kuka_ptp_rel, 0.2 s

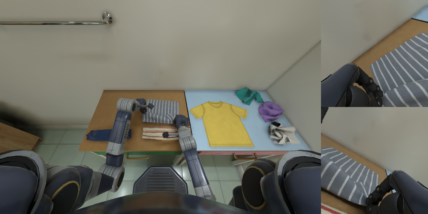R joints 22 -23 -33 106 -29 -27 28, 439 -101 807, 40 10 -91, 91 -11 39, 0, tips 15 35 125, 24 45 124, 7 48 125, -10 43 56, -22 42 51. L joints -6 12 -5 101 2 -76 9, 498 108 852, -1 -10 -99, -100 8 0, 0, tips 15 -34 124, 24 -47 124, 6 -47 124, -10 -43 56, -22 -42 51. Torso joints 597. Base. Head 0 54. Camera 105 0 1448, 58 0 -81, 0 -100 0

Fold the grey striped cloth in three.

R: PTP_REL {A1 0.35, A2 -0.35, A3 -0.30, A4 -0.05, A5 -0.86, A6 0.66, A7 0.50}
R: GRIP(0.5)
L: PTP_REL {A1 0.03, A2 0.75, A3 0.05, A4 -2.79, A5 0.12, A6 2.05, A7 -0.13}
